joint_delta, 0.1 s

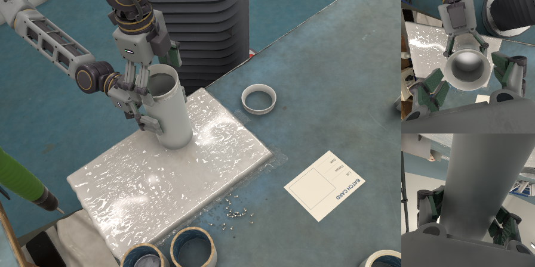R joints 60 48 -85 104 -148 -15 -147, 596 27 112, 41 91 0, -91 41 1, 89. L joints 116 19 -110 83 116 -83 129, 593 21 213, 0 0 -100, -95 33 0, 99. Torso joints 242. Camera 1044 241 742, -52 -18 -84, -14 98 -12

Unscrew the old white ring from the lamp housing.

R500500500500500499500490 L476508532501472480290500
